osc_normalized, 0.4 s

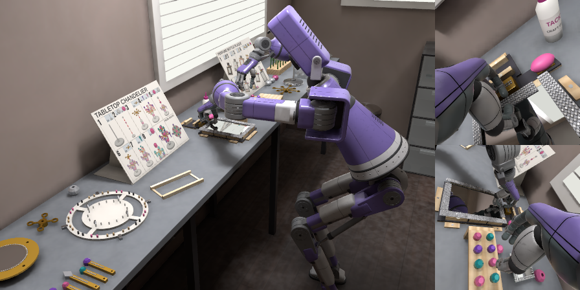R 472 -318 154, 0 0 -100, 70 71 0, 35, tips 15 22 125, 23 71 125, 6 72 126, -10 40 66. L 617 -126 21, -3 1 -100, -97 23 3, 7, tips 19 -31 107, 18 -61 108, 6 -45 64, -10 -42 57. Base. Camera 75 1629 827, 25 -86 -45, -97 -26 -3

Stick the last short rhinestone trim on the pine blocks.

[0.000, 0.000, 0.000, 0.000, 0.000, 0.000, 0.28, 0.000, 0.000, 0.000, 0.000, 0.000, 0.000, 0.000, 0.000, 0.000, 0.000, 0.000, 0.000, 0.006, 0.011, -0.004, 0.000, 0.000, 0.000, 1.00, 0.000, 0.000, 0.000, 0.000, 0.000, 0.000, 0.000, 0.000, 0.000, 0.000, 0.000, 0.000, 0.000, 0.000, 0.000]
